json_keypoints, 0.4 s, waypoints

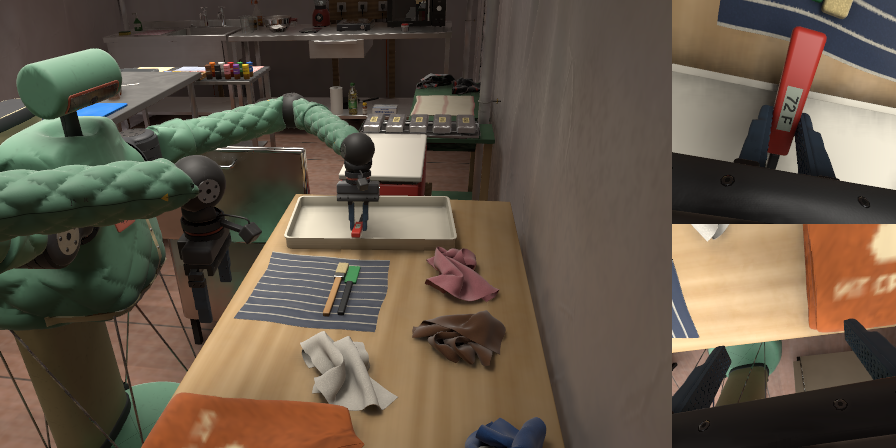R 497 -406 217, 0 0 -100, 0 -100 0, 110. L 709 149 63, 0 -19 -98, -100 3 0, 23. Base. Camera 800 -1164 746, -10 88 -46, 99 9 -4
{"right": {"points": [497.0, -406.4, 336.5, 496.6, -341.2, 216.6, 496.8, -471.2, 216.4]}, "left": {"points": [709.1, 172.5, 180.3, 687.3, 150.0, 62.5, 730.2, 148.7, 62.6]}, "base": [0.0, 0.0, 0.000]}

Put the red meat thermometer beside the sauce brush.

{"right": {"points": [496.8, -406.9, 336.4, 496.4, -341.7, 216.5, 496.5, -471.7, 216.3]}, "left": {"points": [704.2, 124.7, 210.8, 694.2, 116.5, 91.0, 714.2, 115.6, 91.1]}, "base": [0.0, 0.1, 0.000]}
